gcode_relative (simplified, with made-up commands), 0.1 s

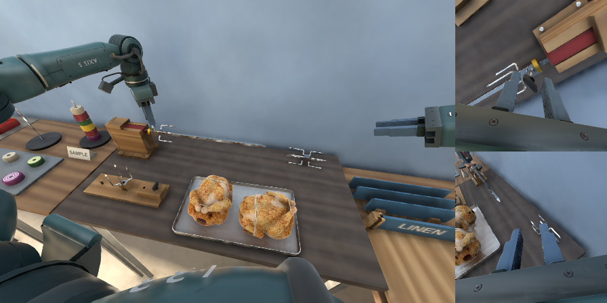R 586 -211 226, 30 84 -46, 94 -34 0, 26. L 504 453 164, 1 1 -100, 61 80 1, 32. Base. Camera 108 28 476, 70 25 -67, 34 -94 0

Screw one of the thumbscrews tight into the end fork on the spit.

T2 G91 G1 X0.4 Y-0.2 Z-0.2 A0.0 B0.0 C0.2 S32.0
